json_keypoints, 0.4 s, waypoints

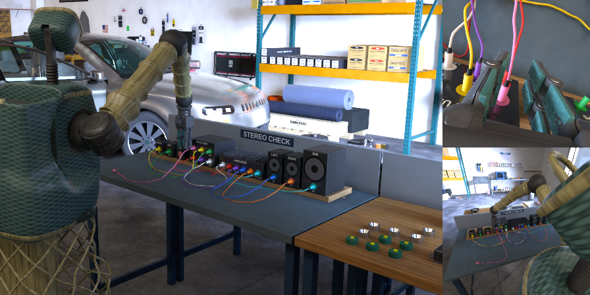R 838 -28 133, 1 0 -100, 14 99 0, 30. Camera -1291 -1556 711, 83 51 -22, 53 -85 1
{"arm": {"points": [836.9, -27.2, 252.5, 834.3, -52.4, 132.6, 841.5, -2.6, 132.5]}}

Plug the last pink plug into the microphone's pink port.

{"arm": {"points": [740.1, 66.2, 249.2, 748.7, 42.0, 129.3, 732.5, 89.7, 129.1]}}
